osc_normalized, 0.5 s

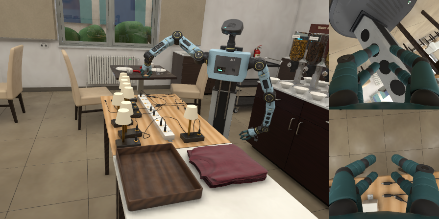R 75 -713 972, -42 -28 -86, -54 84 0, 26, tips 18 -21 131, 19 21 131, -19 21 131, -19 -21 131. L -26 223 508, -10 -77 -63, 66 -53 53, 17, tips 19 17 131, 19 -17 131, -19 -16 131, -19 17 131. Base. Camera 2051 123 1465, -89 -28 -36, -33 94 7

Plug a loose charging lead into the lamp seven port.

[0.105, 0.098, -0.177, -0.181, 0.172, 0.524, 0.54, 0.000, 0.000, 0.000, 0.000, 0.000, 0.000, 0.000, 0.000, 0.000, 0.000, 0.000, 0.000, 0.000, 0.000, 0.000, 0.000, 0.000, 0.000, 0.68, 0.000, 0.000, 0.000, 0.000, 0.000, 0.000, 0.000, 0.000, 0.000, 0.000, 0.000, 0.000, 0.000, 0.000, 0.000]
